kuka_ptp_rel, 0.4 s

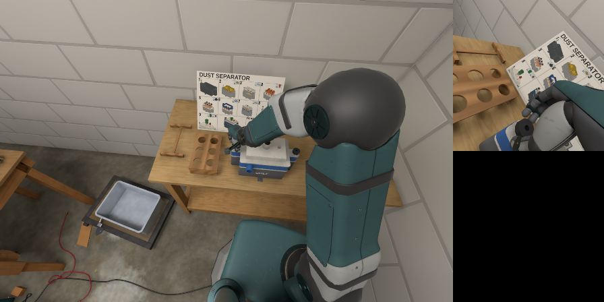R joints -39 26 126 -10 0, 435 322 155, 0 0 -100, 78 63 0, 34, tips 16 21 124, 21 71 125, 4 70 125. Torso joints 709. Base. Head 21 58. Camera 4 197 826, 49 19 -85, 35 -94 0

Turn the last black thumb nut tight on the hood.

PTP_REL {A1 1.89, A2 -0.17, A3 0.26, A4 -0.07, A5 0.11}
GRIP(32.5)
SET_index({index_x 0.0, index_y -1.2, index_z 0.8})
